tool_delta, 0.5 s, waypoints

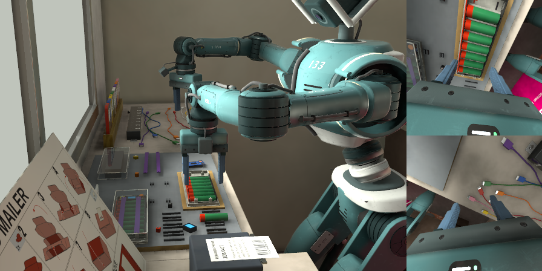R -58 353 1575, 0 100 0, -75 1 66, 70. L 0 420 1094, 0 100 0, 99 0 11, 73. Base. Camera 485, 0 27 96, 100 0 0

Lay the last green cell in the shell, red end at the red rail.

R500500500 L392508507500500499500 B500500500
